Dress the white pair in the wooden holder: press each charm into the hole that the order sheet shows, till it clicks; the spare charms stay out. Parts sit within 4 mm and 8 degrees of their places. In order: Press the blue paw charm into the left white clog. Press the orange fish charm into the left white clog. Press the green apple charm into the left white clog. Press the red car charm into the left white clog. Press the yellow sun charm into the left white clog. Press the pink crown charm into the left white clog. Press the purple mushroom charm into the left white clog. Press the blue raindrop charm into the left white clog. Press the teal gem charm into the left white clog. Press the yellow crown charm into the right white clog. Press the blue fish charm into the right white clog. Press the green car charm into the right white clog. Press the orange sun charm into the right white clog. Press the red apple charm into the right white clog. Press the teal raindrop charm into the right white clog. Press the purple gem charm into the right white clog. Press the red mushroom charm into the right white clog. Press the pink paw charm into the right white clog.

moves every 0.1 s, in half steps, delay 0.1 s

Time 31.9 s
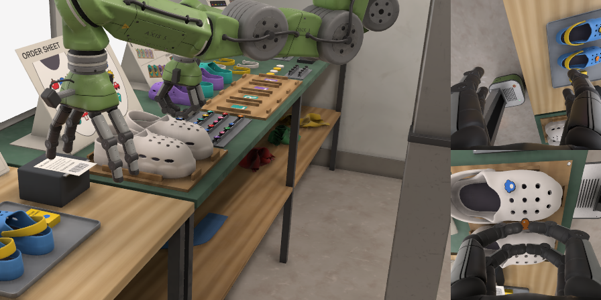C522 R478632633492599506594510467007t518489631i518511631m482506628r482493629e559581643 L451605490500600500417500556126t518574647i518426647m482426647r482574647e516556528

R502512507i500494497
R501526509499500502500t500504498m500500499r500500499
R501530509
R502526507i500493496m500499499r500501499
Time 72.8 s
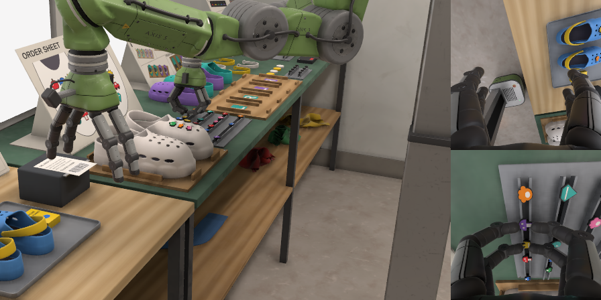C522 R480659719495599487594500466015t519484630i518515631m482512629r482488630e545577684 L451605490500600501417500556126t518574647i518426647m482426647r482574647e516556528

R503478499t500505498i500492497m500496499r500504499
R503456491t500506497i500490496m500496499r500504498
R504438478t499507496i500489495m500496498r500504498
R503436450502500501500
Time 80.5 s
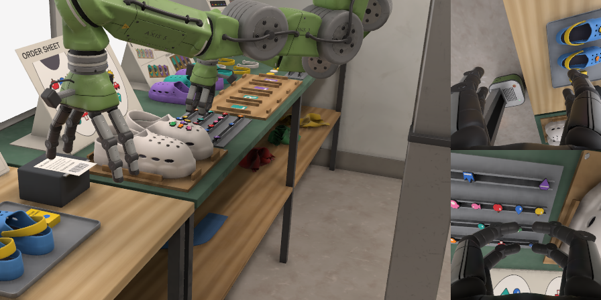C522 R489646684487599503474500403017t519484630i518517631m482516630r482483631e570596657 L451605490500600501417500556126t518574647i518426647m482426647r482574647e516556528

R507542515500512500500
R504528506
R503510503
hold
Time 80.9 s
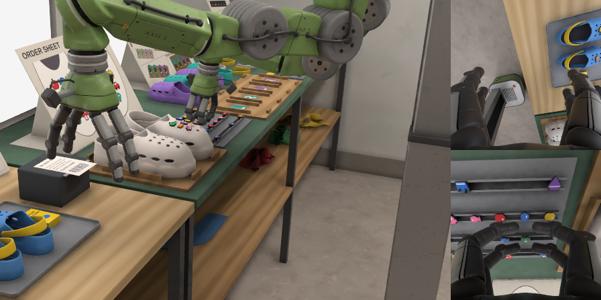C522 R490654687488599504466500406017t519484630i518517631m482516630r482483631e570597658 L451605490500600501417500556126t518574647i518426647m482426647r482574647e516556528

hold
R504512501501500503500
R503526503
R503526503
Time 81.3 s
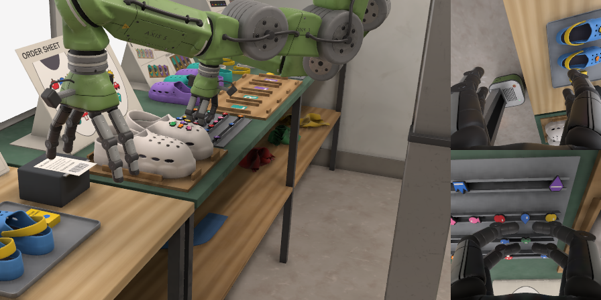C522 R490655687487599505466500406017t519484630i518517631m482516630r482483631e571598658 L451605490500600501417500556126t518574647i518426647m482426647r482574647e516556528

R501516503t500503500i500497500m500498500r500503500
R502508501t500505500i500495500m500496500r500505500
R503504499i500495500m500496500r500505500
Rt500504500i500495500m500496500r500505500
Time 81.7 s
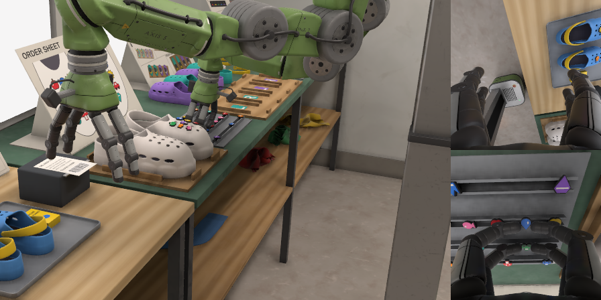C522 R490659687487599505466500406011t519487630i518514631m482514630r482486631e571598658 L451605490500600501417500556126t518574647i518426647m482426647r482574647e516556528

Rt500500499i500497498m500499499r500502499
Rt500503497i500493495m500495497r500505496
Rt500506495i500488493m500491495r500509494
R501490503t500508495i500488493m500491495r500509495
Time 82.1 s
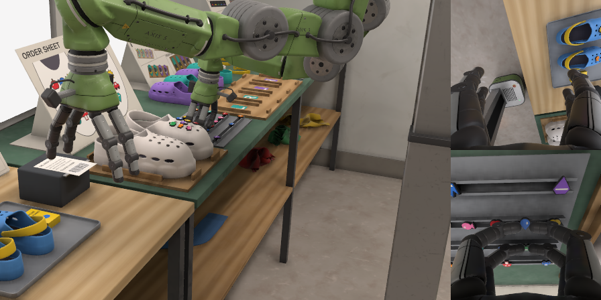C522 R490659687487599505466500406010t519487631i518513631m482511629r482490629e571598658 L451605490500600501417500556126t518574647i518426647m482426647r482574647e516556528

R502476501t500509495i500487493m500492496r500507497
R502454494502498501500i500486493
R502434484504492501500m500494497
R502430471508480501500t499509495
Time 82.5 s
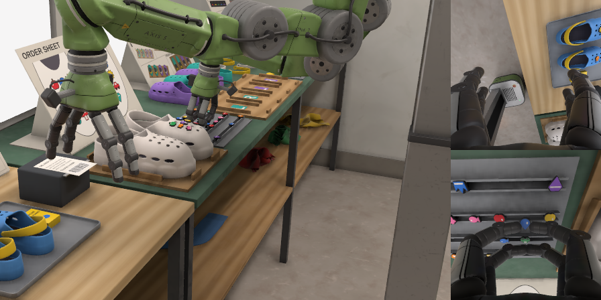C522 R490652686486599506467501405010t519487631i518512631m482506627r482495627e572598657 L451605490500600500417500556126t518574647i518426647m482426647r482574647e516556528

R500436458511472500500
R500446451513468500500
R500450447512466502500
R499456442512466502500i500488493r500505498
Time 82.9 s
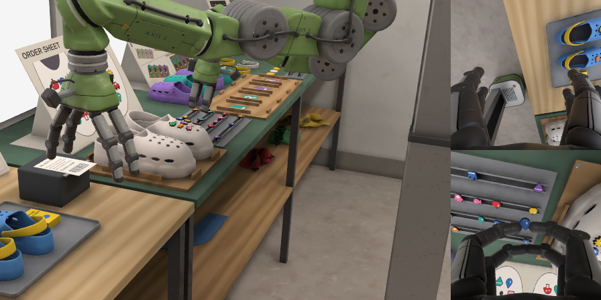C522 R490639677483598511487509401009t518487631i518512631m482506627r482495627e573597654 L451605490500600501417500556126t518574647i518426647m482426647r482574647e516556528

R500460441512466502500m500495498
R503468437511466504500t501508495
R502476435511466506500i500489494r500504498
R502484430513466507500m500496498
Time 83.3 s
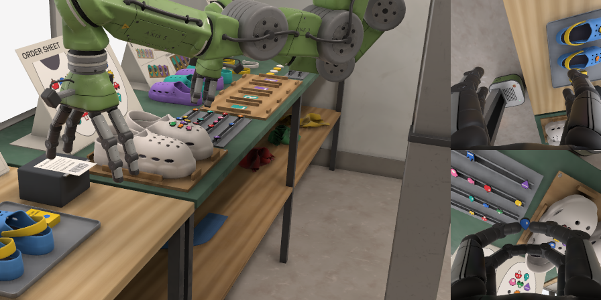C522 R490632664477596515511518402009t518487631i518512631m482507628r482495627e576596651 L451605490500600500417500556126t518574647i518426647m482426647r482574647e516556528

R504492429511466506500r500503498
R504498429510466508500t500507495i500490494
R504502429509468510500m500497498
R503502427507468509500
